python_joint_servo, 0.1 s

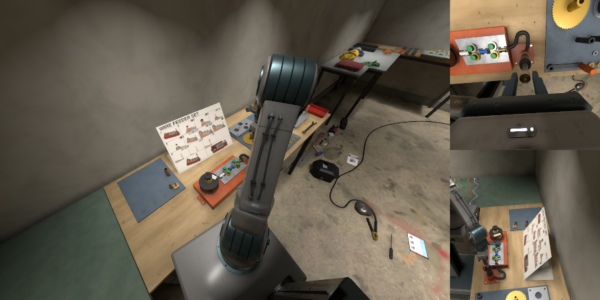R joints 53 25 9 106 -5 50 -53, 394 -351 215, 0 0 -100, 19 -98 0, 31. Torso joints 594. Base. Camera -9 107 765, 57 -36 -73, -54 -84 0
arm.servo_j([0.933, 0.431, 0.154, 1.842, -0.081, 0.873, -0.933])
arm.gripper.move(0.031)
torso.move(0.594)
base.move(0.000, 0.000, 0.000)

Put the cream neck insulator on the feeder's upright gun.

arm.servo_j([0.933, 0.415, 0.156, 1.836, -0.078, 0.896, -0.934])
